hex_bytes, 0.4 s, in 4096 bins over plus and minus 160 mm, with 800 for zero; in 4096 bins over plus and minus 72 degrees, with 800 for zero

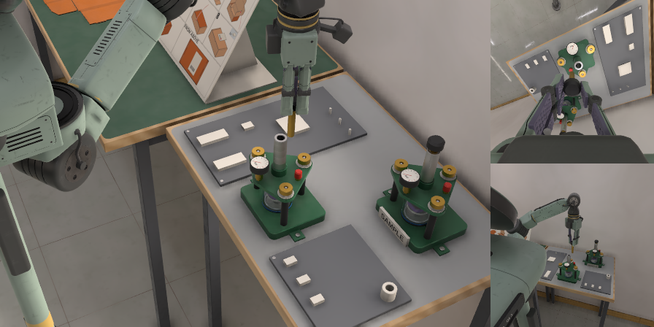R 86 722 911, 1 100 0, -7 0 100, 28. Base. Camera 1005, 1 69 72, 100 -1 0

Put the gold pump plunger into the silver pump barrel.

88B8AC899800800800D4E800800800
